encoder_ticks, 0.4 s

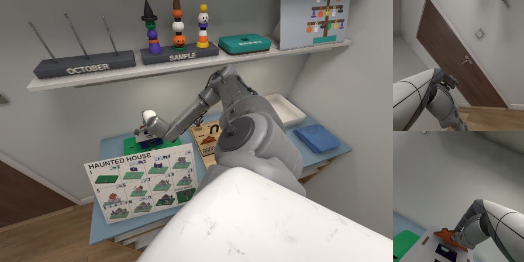R joints 45 70 -89 103 -8 -65 136, 659 -438 967, 44 -9 -90, 72 -57 41, 0, tips 17 42 134, 18 57 136, 7 48 68, -11 46 60. L joints -10 52 -20 133 -7 -50 57, 520 354 1042, 46 0 -89, -89 0 -46, 104, tips 9 10 133, 25 -112 135, 6 -113 135, -11 -113 131. Torso joints 871. Base. Head -58 47. Camera 96 -68 1570, 36 -58 -73, -85 -53 0
2564,2847,1037,3216,1954,1310,3593,0,17,42,134,18,57,136,7,48,68,-11,46,60,1930,2639,1825,3556,1965,1482,2700,104,9,10,133,25,-112,135,6,-113,135,-11,-113,131,871,0,0,2048,1387,2583

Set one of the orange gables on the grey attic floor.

2615,2873,1039,3209,2141,1422,3508,0,21,73,119,24,26,119,7,48,68,-11,46,60,1930,2639,1825,3555,1965,1483,2700,104,9,10,133,25,-112,135,6,-113,135,-11,-113,131,872,0,0,2048,1387,2583
